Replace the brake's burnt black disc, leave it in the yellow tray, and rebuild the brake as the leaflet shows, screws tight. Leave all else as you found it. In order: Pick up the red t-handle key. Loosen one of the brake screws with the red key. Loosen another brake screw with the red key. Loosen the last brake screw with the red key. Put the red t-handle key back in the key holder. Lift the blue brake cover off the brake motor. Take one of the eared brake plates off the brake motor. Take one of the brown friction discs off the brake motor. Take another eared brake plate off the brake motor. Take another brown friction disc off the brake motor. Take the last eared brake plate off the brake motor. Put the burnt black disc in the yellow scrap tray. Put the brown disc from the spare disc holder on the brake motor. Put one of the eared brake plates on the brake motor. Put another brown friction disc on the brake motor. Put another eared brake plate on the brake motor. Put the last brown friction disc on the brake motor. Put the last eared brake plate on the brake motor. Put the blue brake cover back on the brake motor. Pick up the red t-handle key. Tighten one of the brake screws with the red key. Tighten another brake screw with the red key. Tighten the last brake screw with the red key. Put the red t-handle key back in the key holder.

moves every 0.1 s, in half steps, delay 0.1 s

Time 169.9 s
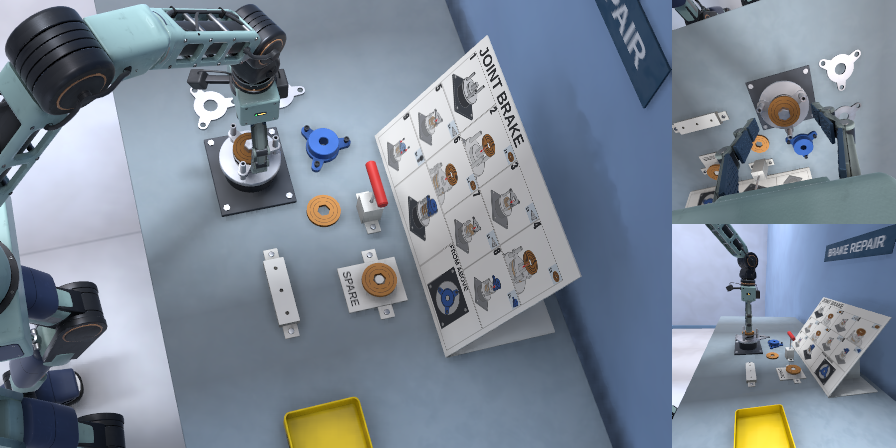C564 R498861458500600500474500597092e447739411

R500516500
hold
R500502500
hold
hold
R500500500500500500460
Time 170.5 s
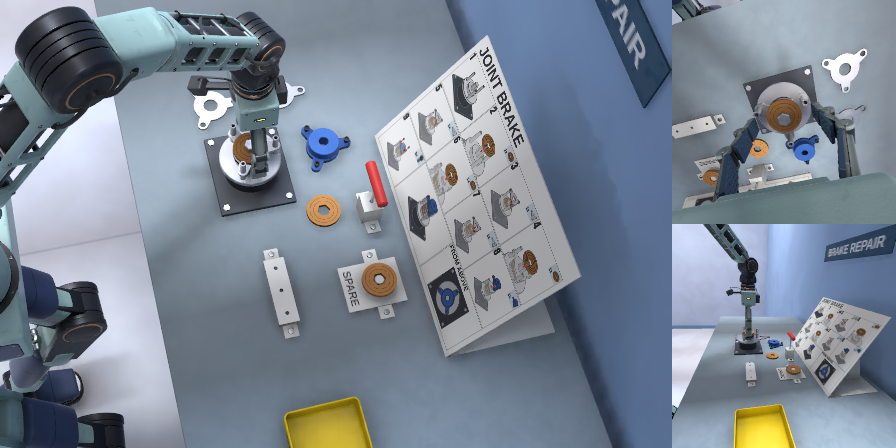C564 R498864458500600500474500597092e448740411

R500500500500500500460
R500500500500500500460
R500500500500500500462
hold
hold
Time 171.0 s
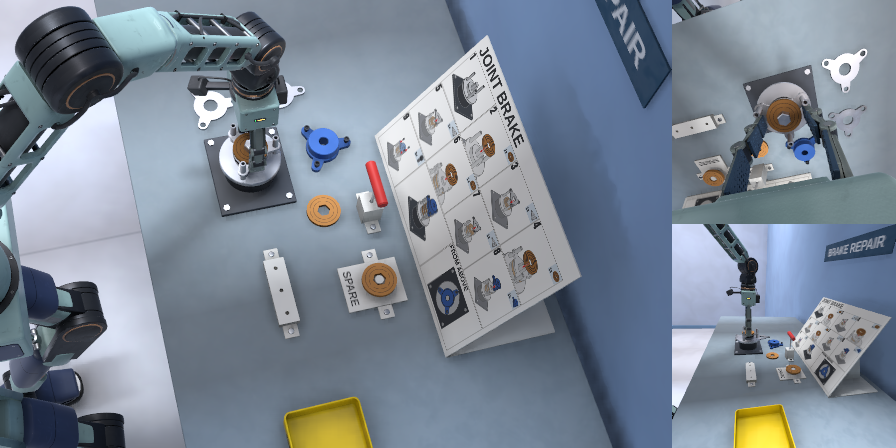C564 R498864458500600500474500597058e448740411

hold
hold
R500492500
R500480500
R500466500
R500456500
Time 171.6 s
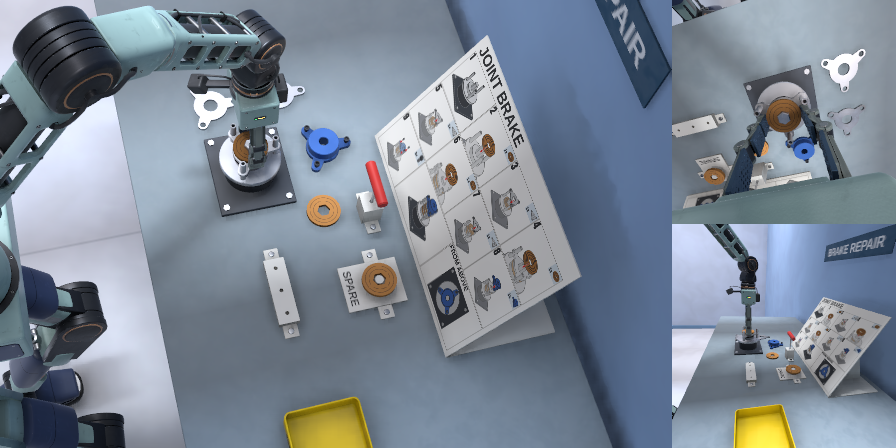C564 R498862458500600500474500597057e447739411

R490452499
R470454494
R446468489
R424484488
R414508486
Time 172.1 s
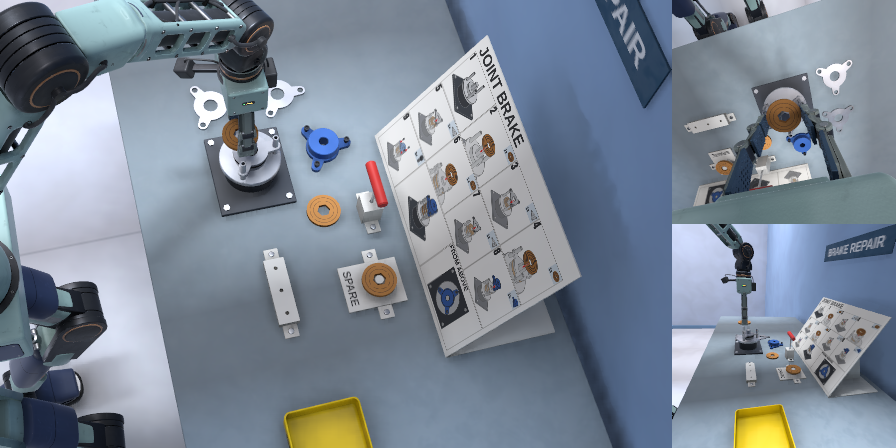C564 R490850457500600500474500597057e435731406

R414530486
R428552487
R448572490
R469586493
R485592499
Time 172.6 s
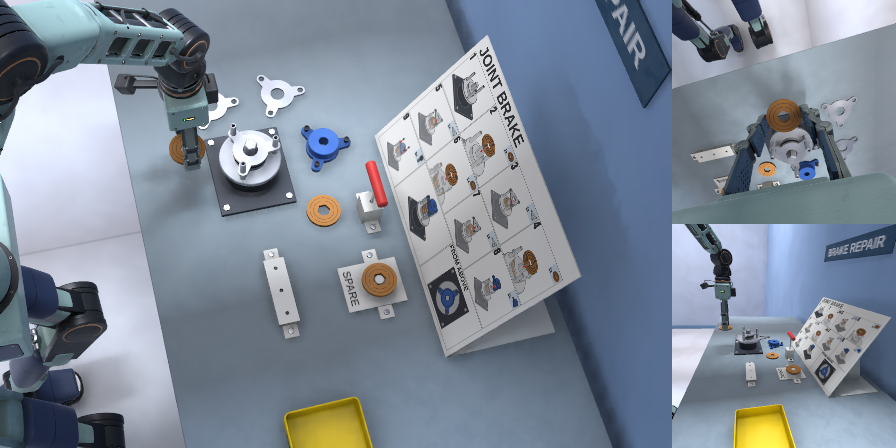C564 R471863453500600500474500597057e433731409

R496582501
R498564499
R500544500
R500526500
R500516500
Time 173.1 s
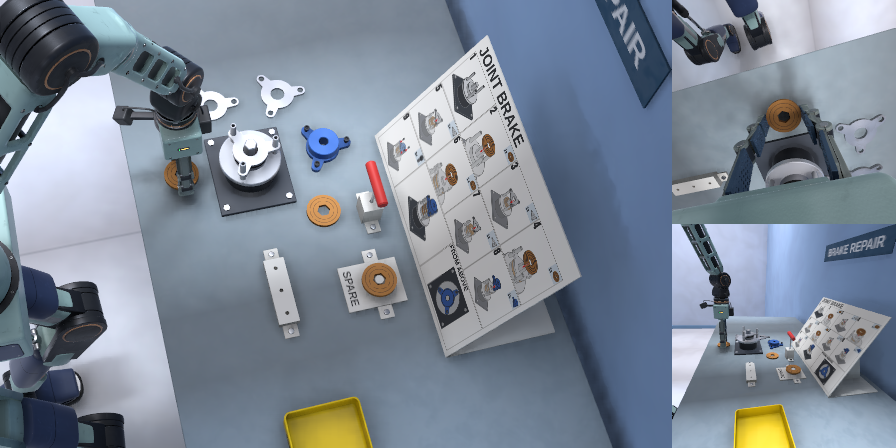C564 R469881453500600500474500597057e441737416

R501512498
R500508500
hold
hold
R500502500500500500536
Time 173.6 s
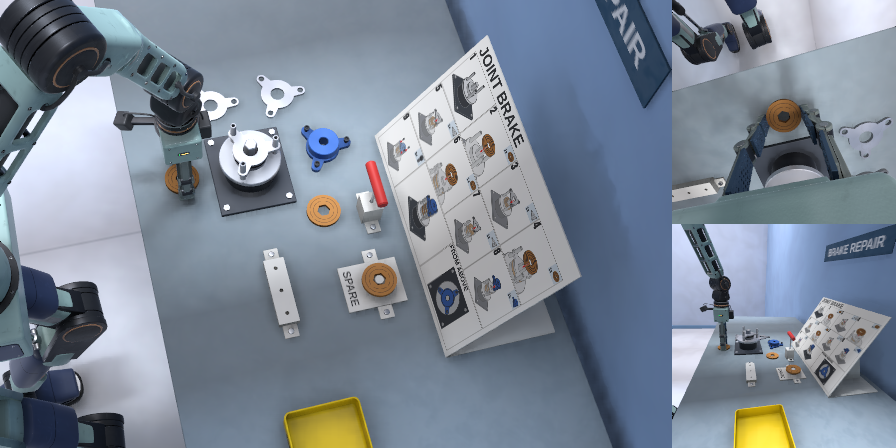C564 R469883453500600500474500597057e443738417

hold
hold
hold
hold
hold
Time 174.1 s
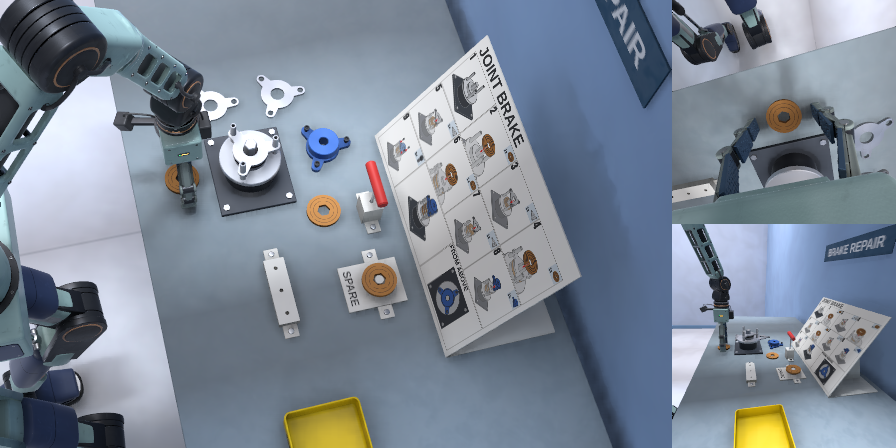C564 R469884453500600500474500597093e443739417

R502494501
R500482500
R500464500500496500500
R502444501500490500500
R509424503500482500500
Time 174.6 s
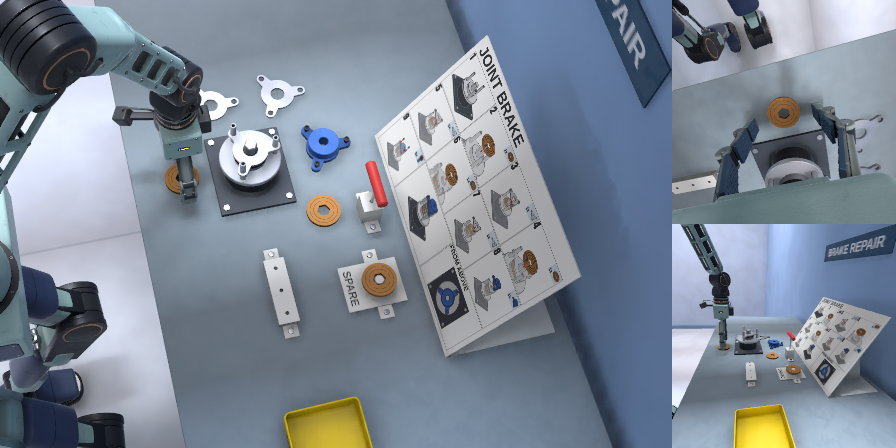C564 R470876453500600500471500596093e439735413

R518410504500474500500
R531406507500468500500
R548414513500464500500
R568436518499462502500
R586464522499464502500e550524497
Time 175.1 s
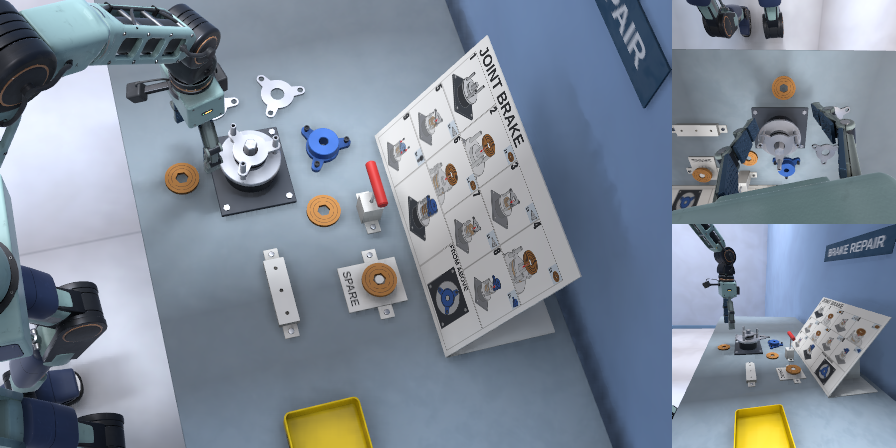C564 R478855456501600501447500585093e432730405

R586498522500470500500
R571526517500478500500
R547540512498486499500
R521546505
R506544502
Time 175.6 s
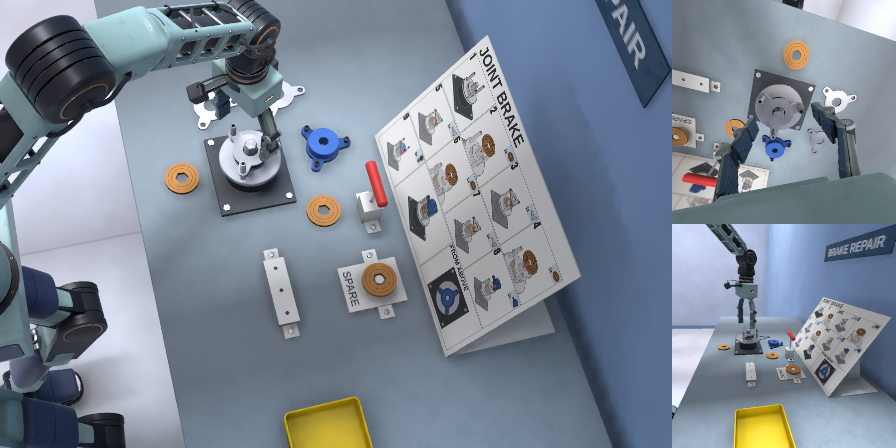C564 R496859460499600499430500571093e448739408

R500538500
R500530500
R500520500
R498512499
hold
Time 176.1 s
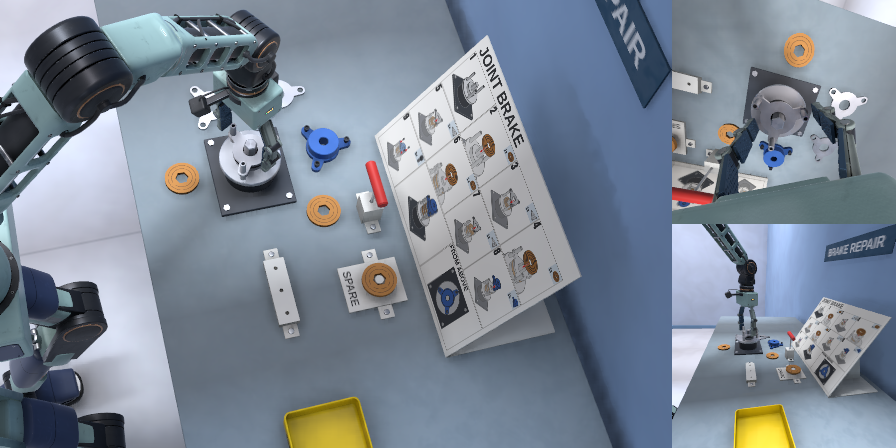C564 R496866460500600500430500571093e450741409

hold
hold
R500500500500500500475
hold
hold
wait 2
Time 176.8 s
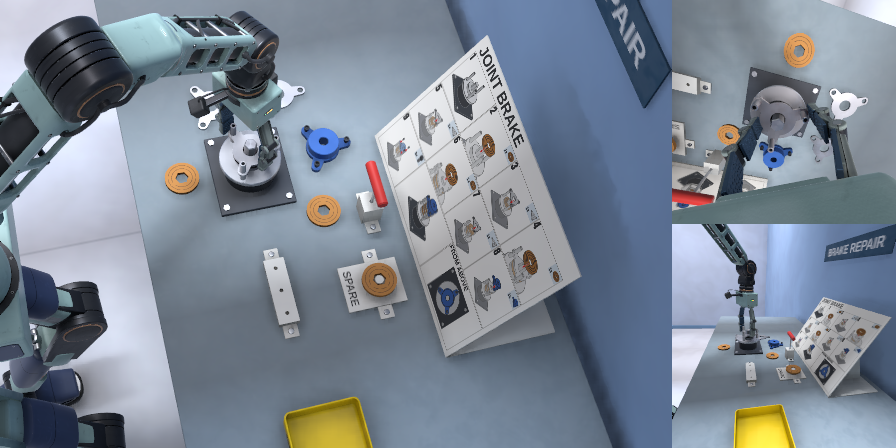C564 R496866460500600500430500571079e450741410

hold
R500492500
R500476500
R502460501
R500448500
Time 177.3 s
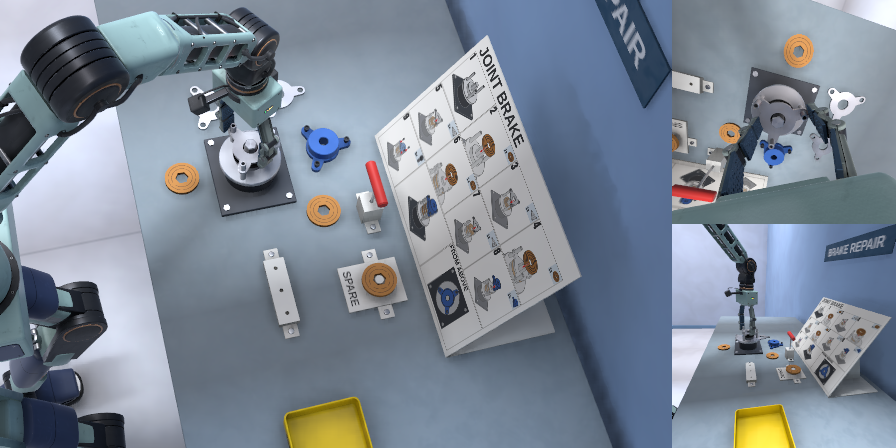C564 R496863460500600500430500571079e449740409

R497446490
R492446474
R485464446
R478490420
R472514405
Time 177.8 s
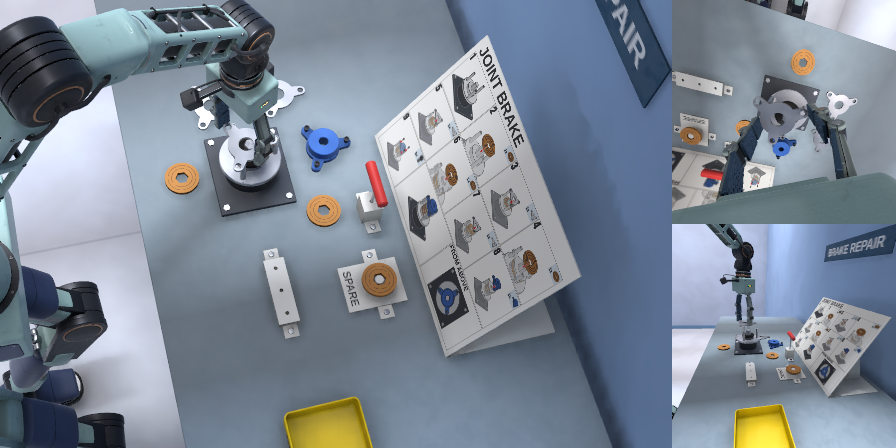C564 R493851449500600500430500571079e439732401

R470534405
R475550410
R478564420
R481574434
R483586445
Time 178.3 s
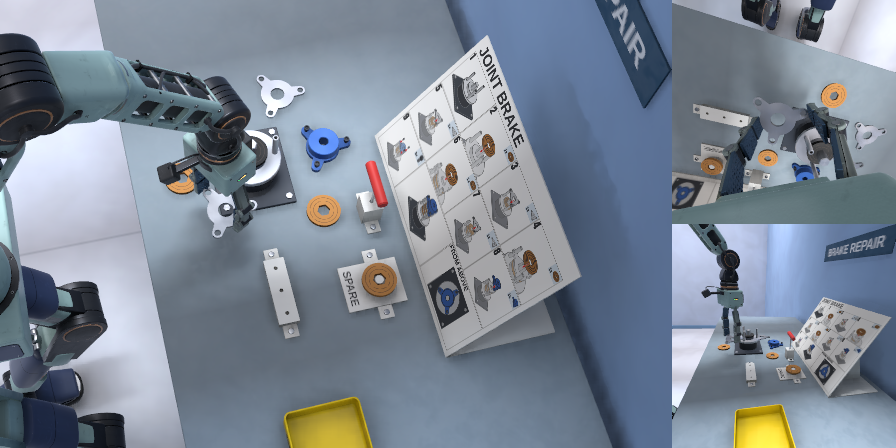C564 R486864428500600500430500571079e435730395

R489582464
R494568481
R496548492
R499530497
R500518500
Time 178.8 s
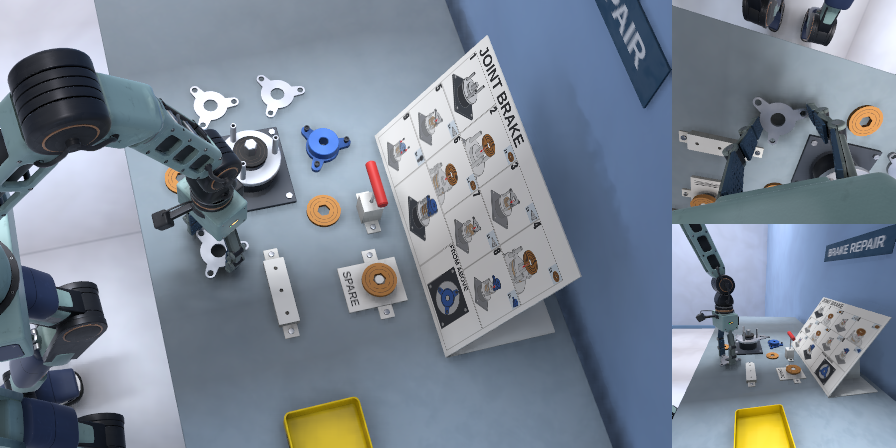C564 R484882421499600500430500571079e447736396

R500510500
R500506500
hold
hold
R500504500500500500513
hold
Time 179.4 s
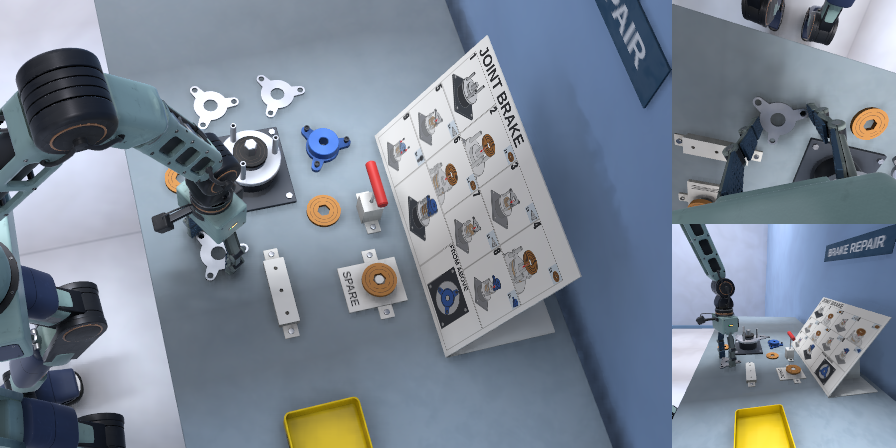C564 R484884421500600500430500571079e449738397

R500504500
hold
R500494500
R500484500
R502464501501502498500
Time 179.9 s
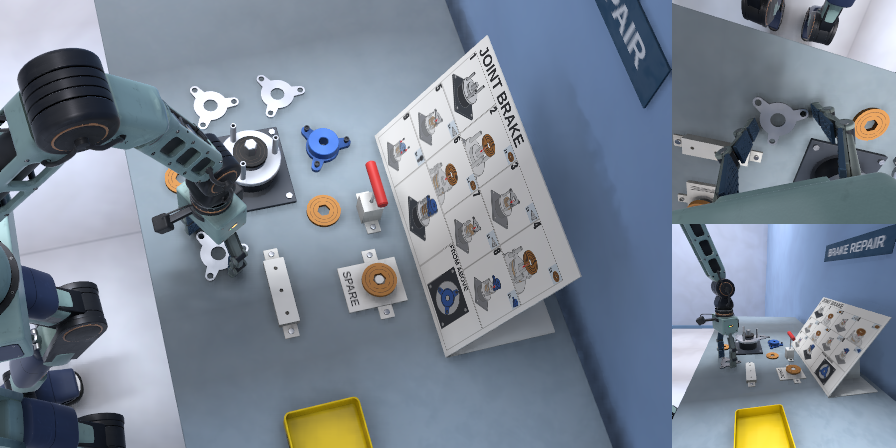C564 R484884421500600500430500571092e449738397

R503444503501506498500
R504428514500512500500
R510416527499520502500
R515416541501526503500
R520426556502530501500
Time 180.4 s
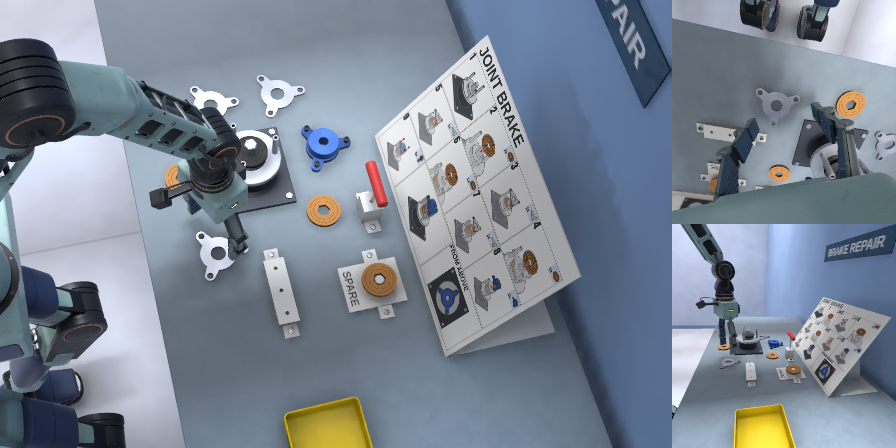C564 R485868424500600500437501577092e437731395

R526440571500532500500
R528454582499532502500
R532470588501532503500e532518528
R533486592502528501500e543524534
R530506583500522500500
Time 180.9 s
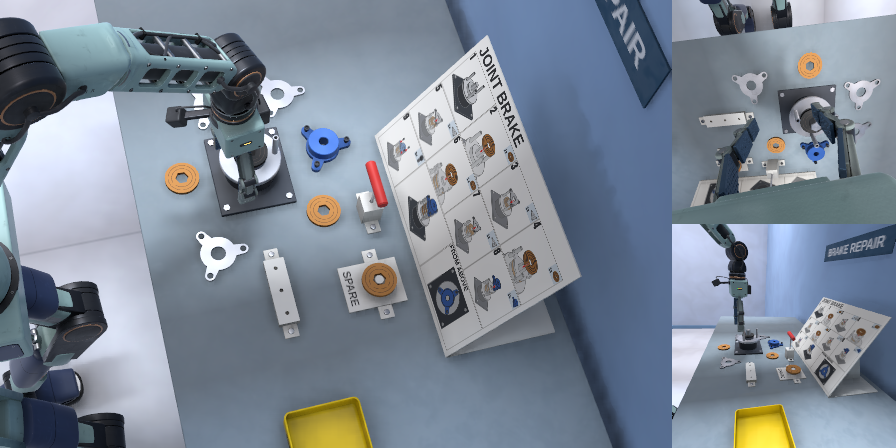C564 R493852446500600500465500594092e439732403

R525522568500516500500
R516536544503510499500
R507544517
R501546503
R501542498
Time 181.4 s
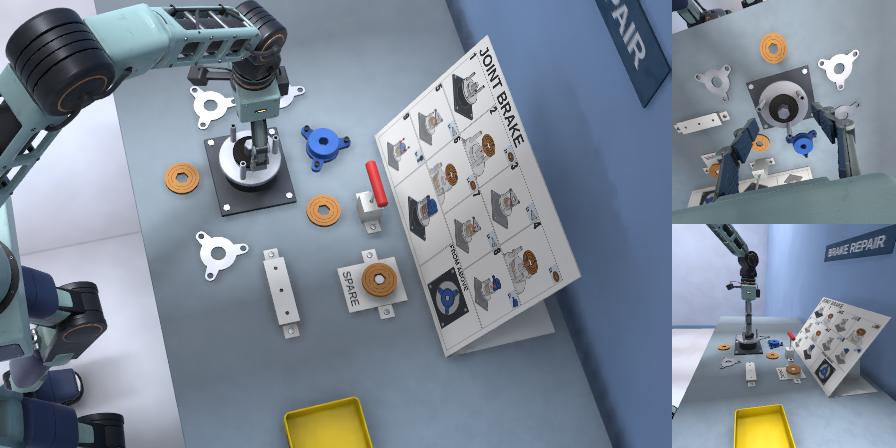C564 R498861458500600500475500597092e448739410

R500530500
R498522499
R500512500
hold
hold
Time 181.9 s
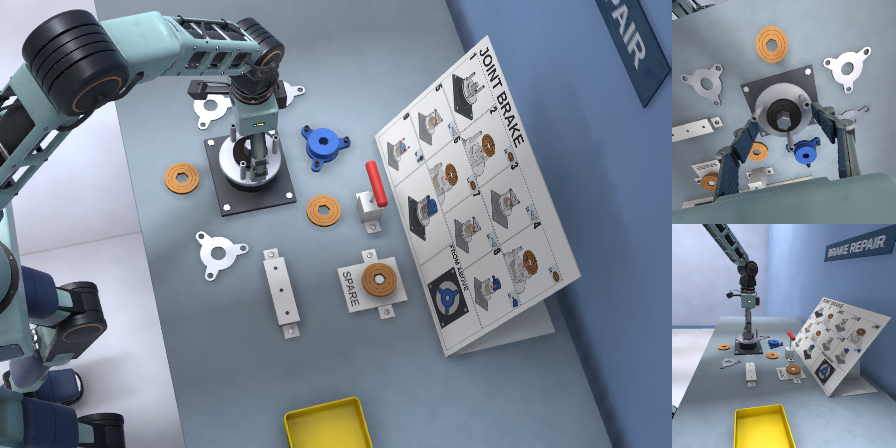C564 R498867458500600500475500597092e450741411

hold
R500500500500500500460
R500500500500500500460
R500500500500500500460
R500500500500500500467
hold
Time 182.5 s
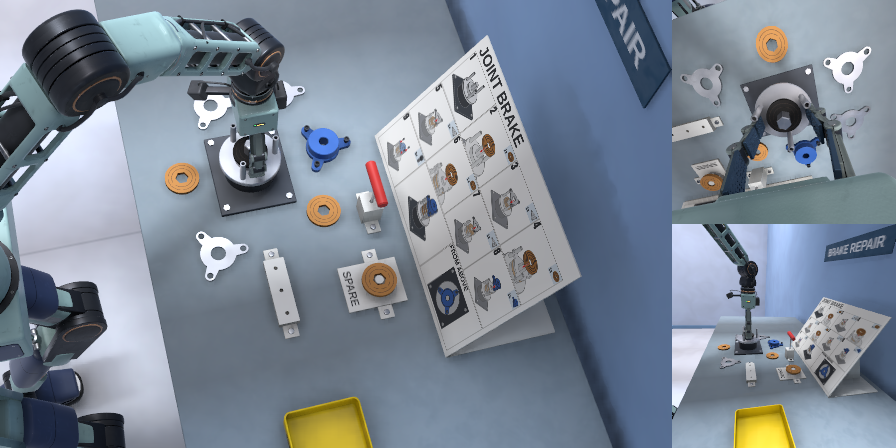C564 R498867458500600500475500597059e450741411

hold
R500494500
R500486500
R500474500
R500464500
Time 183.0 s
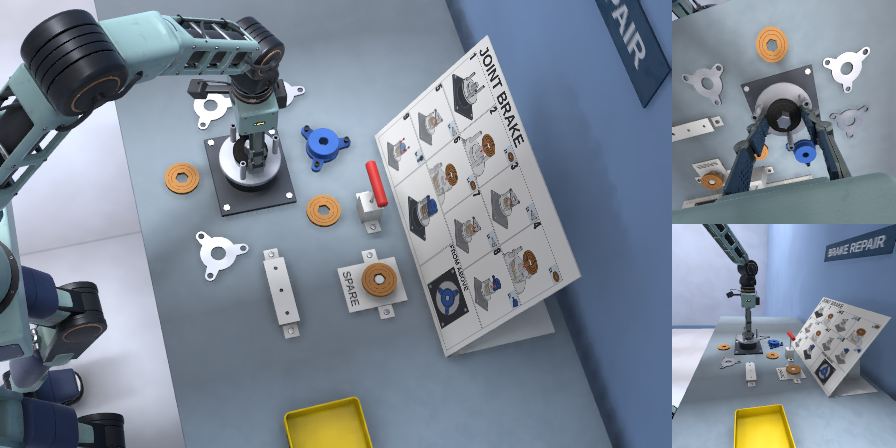C564 R498866458500600500475500597057e449740411

R500458500
R500458500
R505462485
R511474457
R517486428
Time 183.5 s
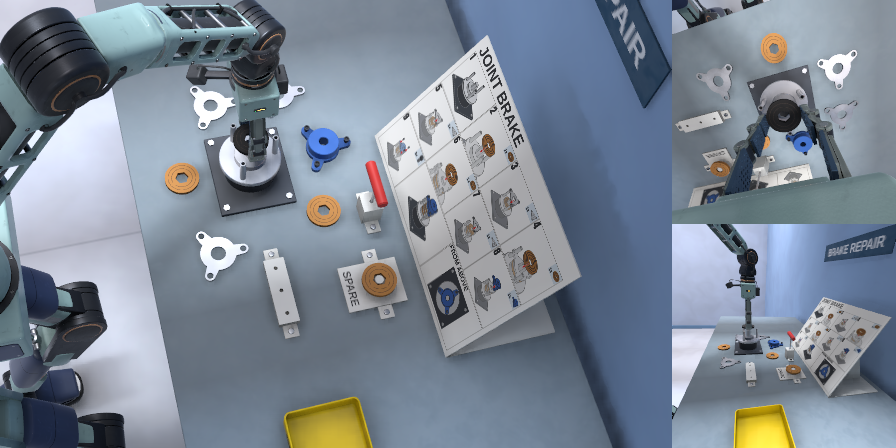C564 R498855457500600500475500597057e444736408

R524496409
R527502401
R525506399497500501500
R525508399
R525510399498500499500
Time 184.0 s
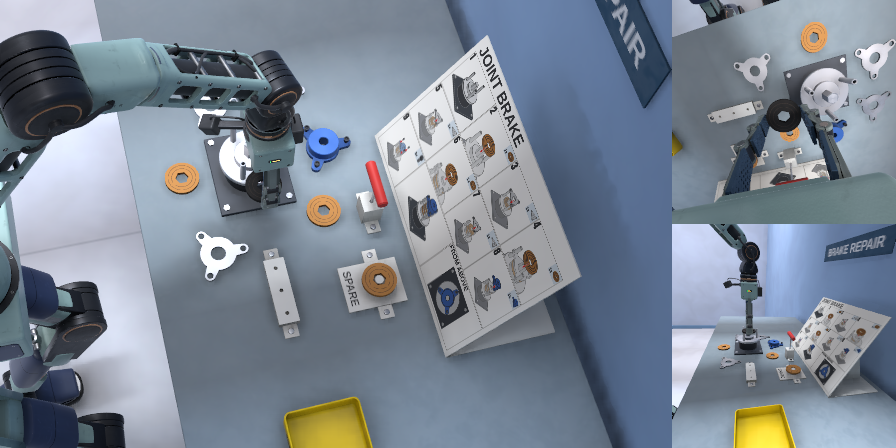C564 R505854430500600500475499597057e442733396

R525512399
R525512399
R527512399
R527512401
R525514399
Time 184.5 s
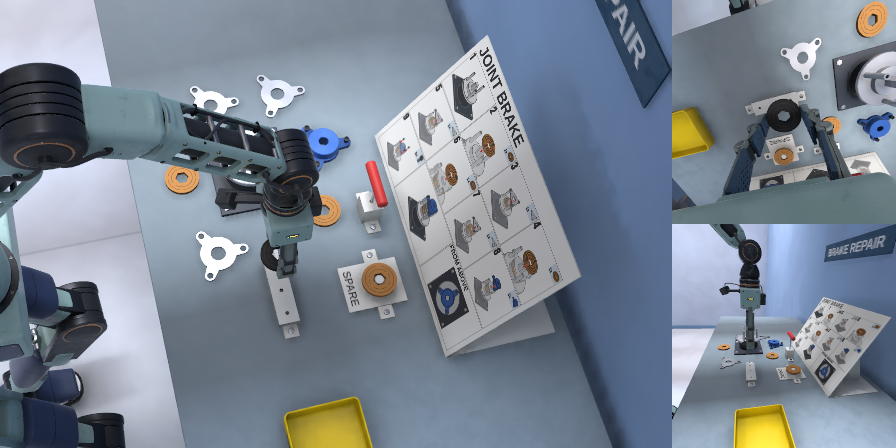C564 R512857403500600500475499597057e445734386

R523514400e514512456
R524514398498500499500
R525514401
R525516399
R527518399
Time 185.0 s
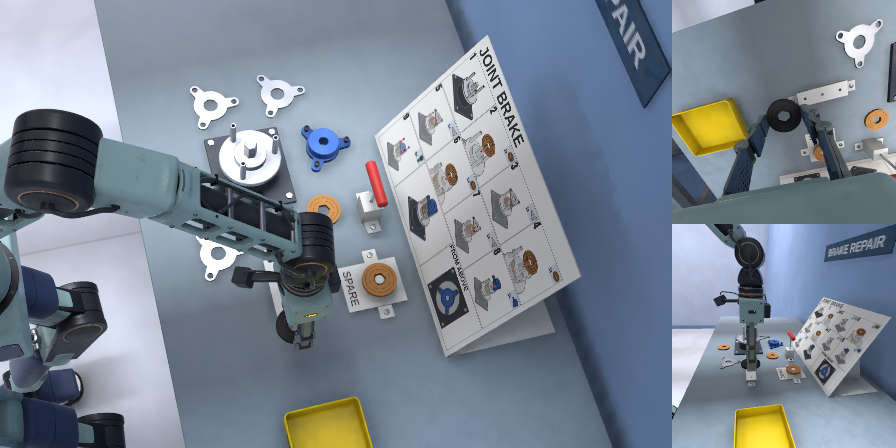C564 R517861378499600500475500597057e448738377

R525518401
R525518401
R525520401
R523522404
R522522414
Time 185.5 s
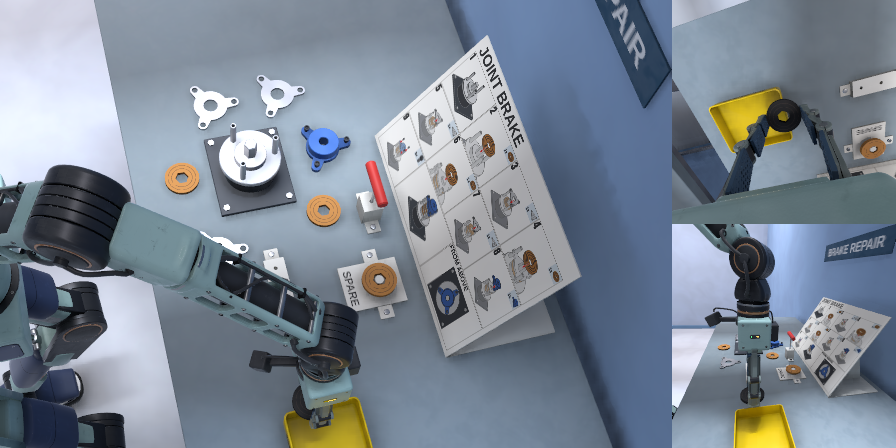C564 R525867348499600501475499597057e456748362

R516522431
R511518457
R504508482
R501500498
hold
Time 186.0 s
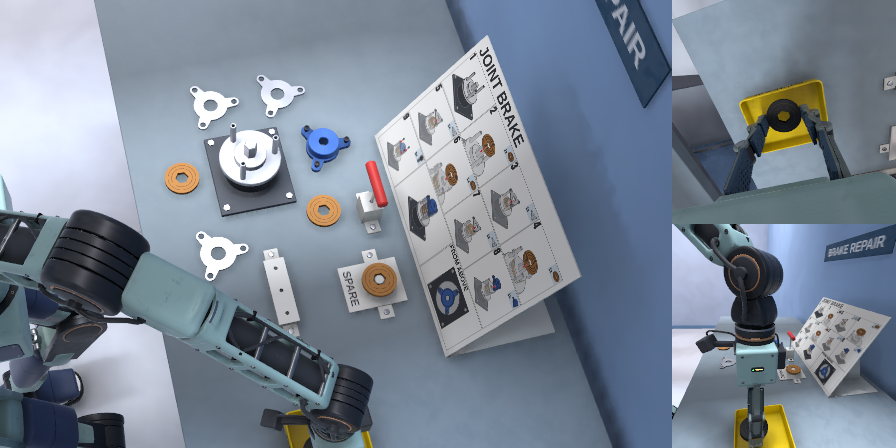C564 R528871335500600500475500597057e458752357

hold
R501500509
R502502518
R501516515
R501532504
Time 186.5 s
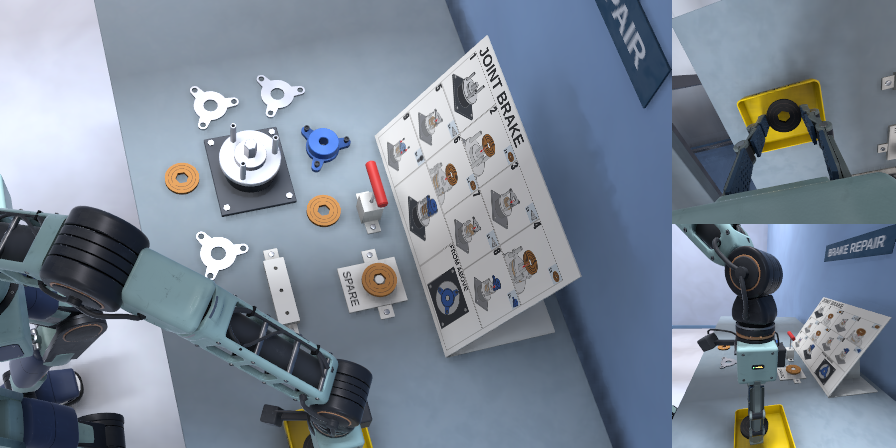C564 R528871337500600500475500597057e459752358

R501538498
R500536500
R499530502
R500526500
R500520500
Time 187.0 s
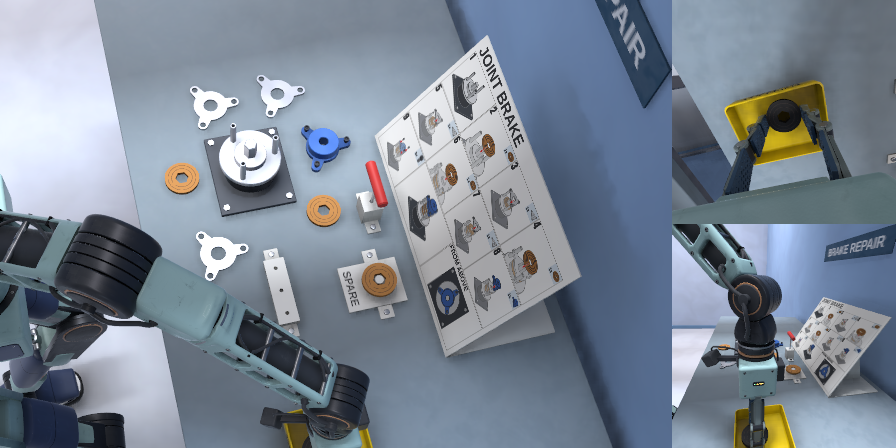C564 R528880338500600500475500597057e462756357

R500512500
hold
hold
R500504500500500500510
R500504500500500500508
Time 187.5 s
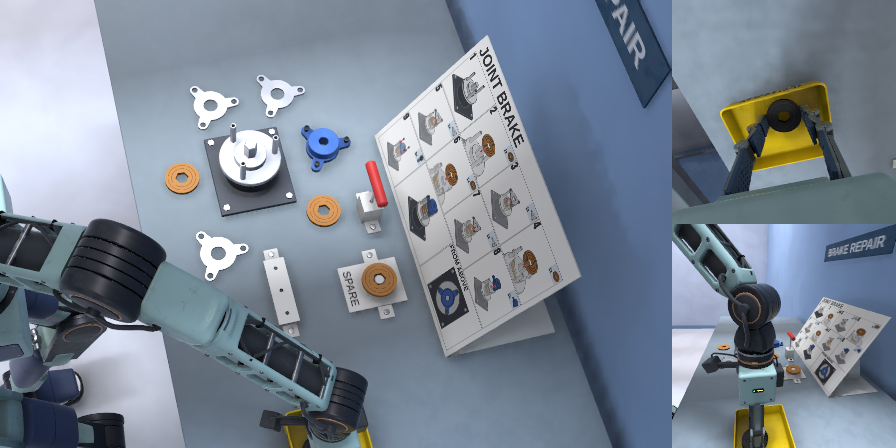C564 R528882338500600500475500597057e463757357

hold
hold
R500496500
R500488500
R500478500
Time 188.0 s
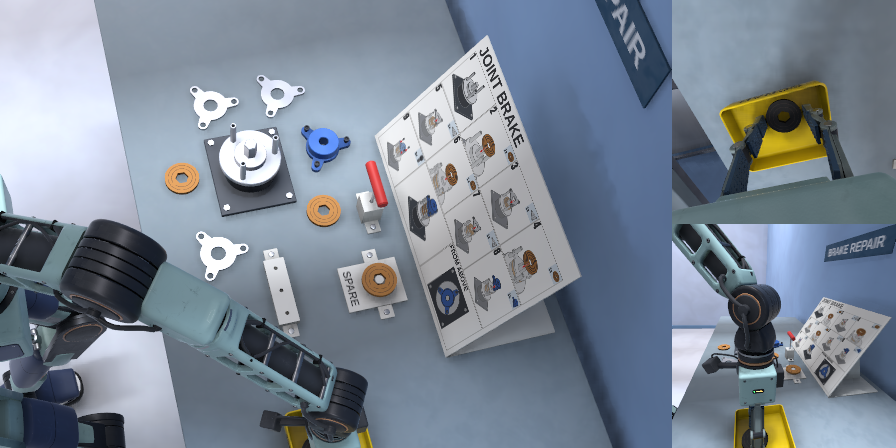C564 R528882338500600500475500597065e463757357

R500470500
R500464500
R500462500
R505464515
R514470545
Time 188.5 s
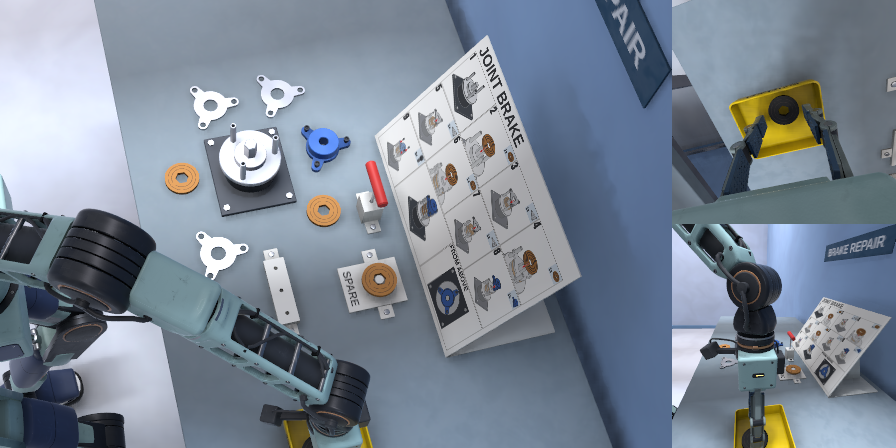C564 R528874338500600500475500597065e460753358

R524478575
R531486592
R535490599
R535492604
R533496603
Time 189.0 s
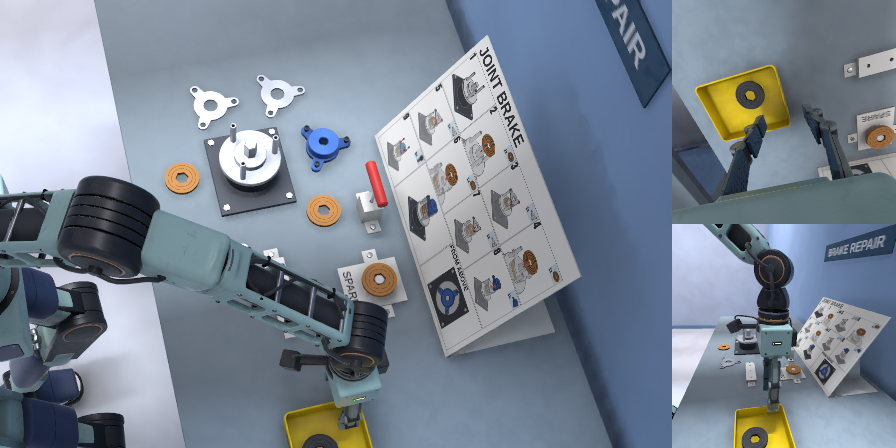C564 R536868361500600500475500597065e463752371

R535498606
R535498604e522518540
R535500606
R533504605
R533506603
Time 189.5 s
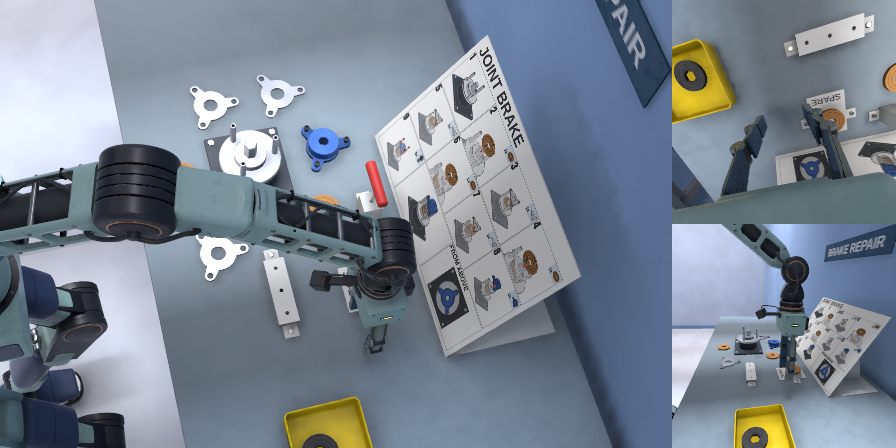C564 R546868389500600500475500597065e470757384

R530508589
R523514572
R516514544
hold
R501502503
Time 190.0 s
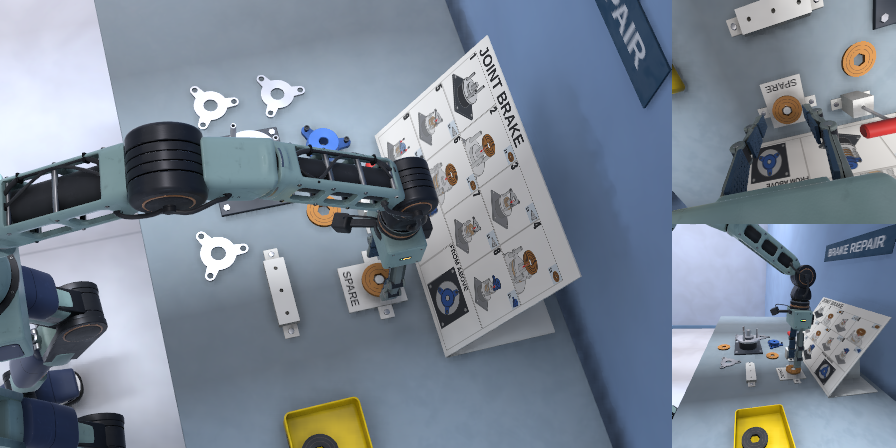C564 R552871408499600499475500597065e475764392

hold
hold
R500516500500500500506
R501532503
R501536503
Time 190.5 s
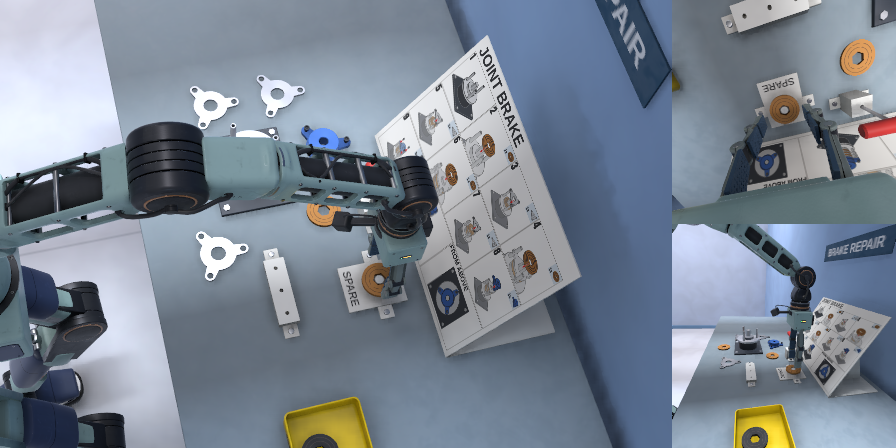C564 R552873408500600500475500597069e476765392

R501532503
R500522500
R500514500
R500506500
hold
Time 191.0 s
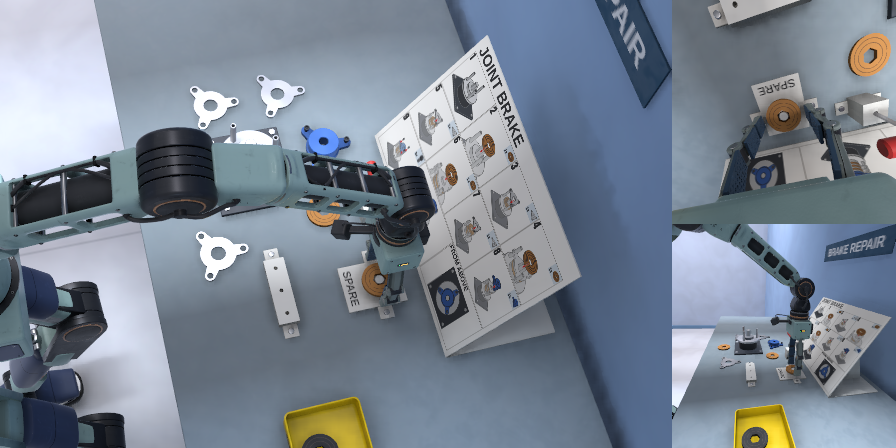C564 R552879408500600500475500597071e477768392

hold
hold
R500500500500500500475
hold
hold
hold
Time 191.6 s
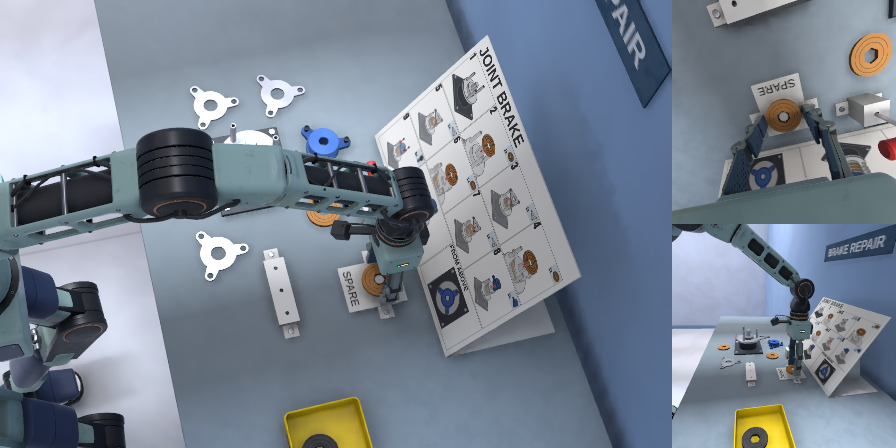C564 R552879408500600500475500597058e477768392

hold
hold
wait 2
R500488500
R500474500
R500452500
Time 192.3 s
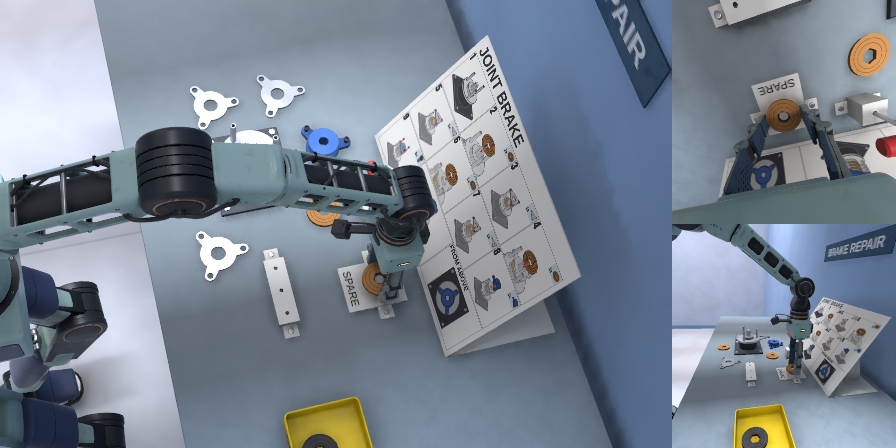C564 R552878408500600500475500597057e477767392

R499434502
R490418509
R478414520
R459428538
R440446555
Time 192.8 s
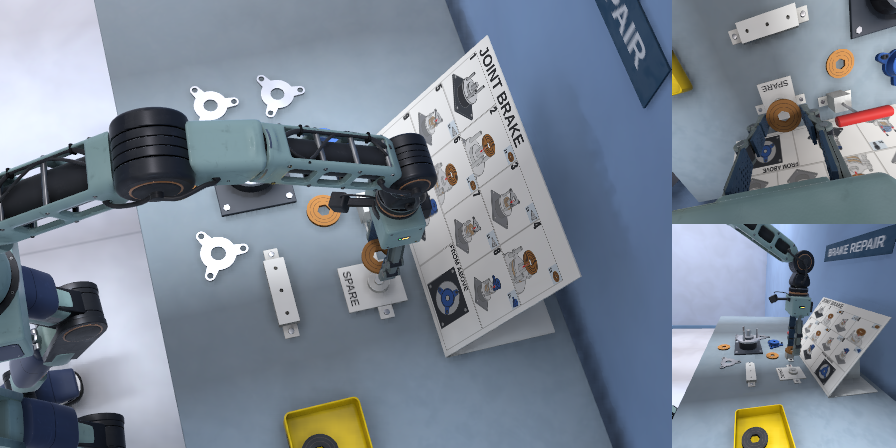C564 R549858411501600500475500597057e471758393

R430464564499498502500
R427476567
R425486567
R425490567502500501500
R425494569502498501500
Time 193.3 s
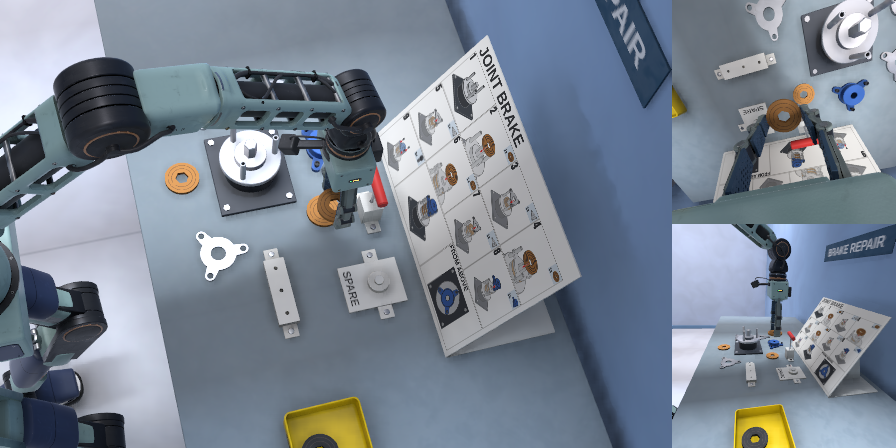C564 R530851429500600499474501597057e457744399

R424498571
R425504569
R425508569
R427510567
R430514564
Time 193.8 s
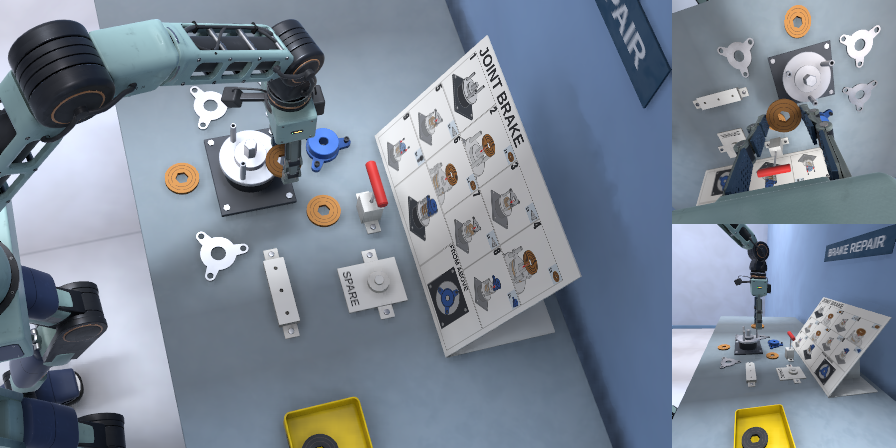C564 R509851448501600500473500596057e447738405

R443518552501498503500
R459520537
R479520518e505504504
R494516506e509504499
R500508500
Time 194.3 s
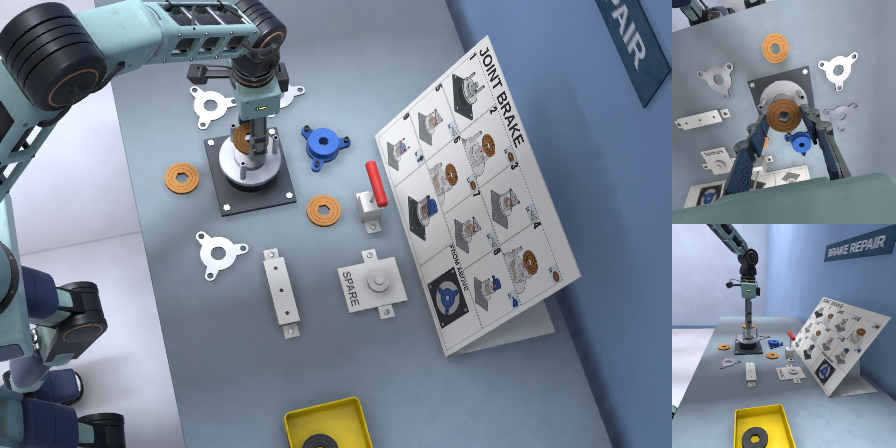C564 R498856458500600500472500596057e444737410

hold
hold
hold
R500506500
R500514500
R500516500
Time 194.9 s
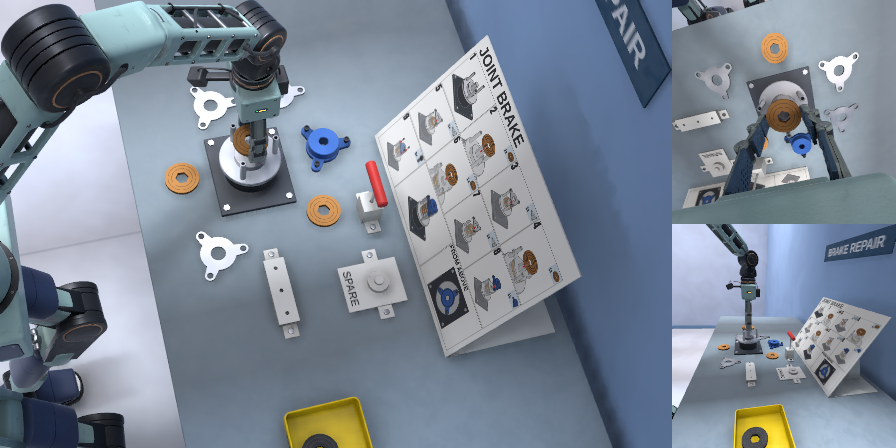C564 R498858458500600500472500596057e445737410

R500514500
R501508498
R500504500
hold
hold
R500512500
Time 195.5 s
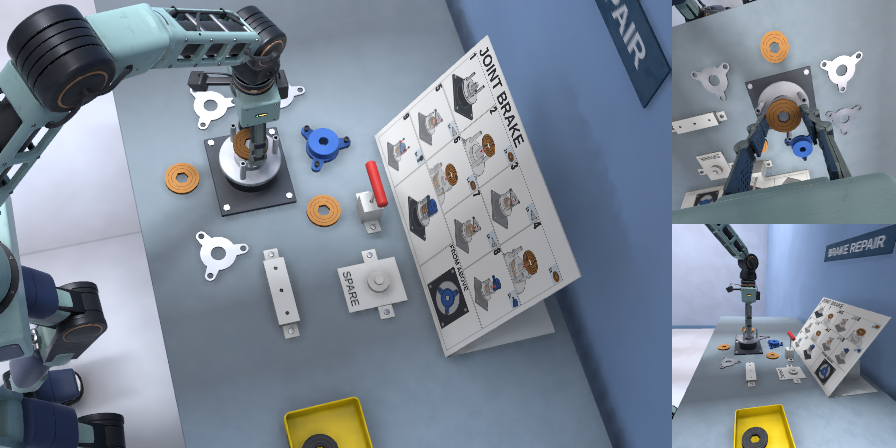C564 R498860458500600500472500596057e446738411

R500524500
R500528500
R500524500
R500516500
R500510500
